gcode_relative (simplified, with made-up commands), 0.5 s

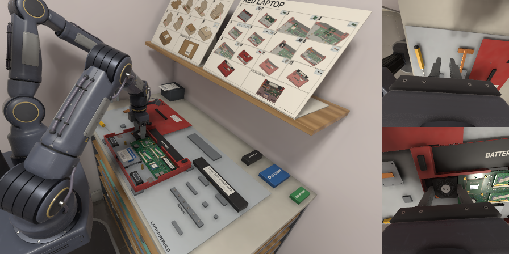R 449 121 36, 0 0 -100, 0 -100 0, 57. L 420 363 103, 0 0 -100, 100 1 0, 22. Base. Camera 134 -632 620, 53 64 -55, 81 -58 10

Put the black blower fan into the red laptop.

T1 G91 G1 X0.7 Y0.2 Z0.6 A-0.2 B-0.1 C0.0 S66.9
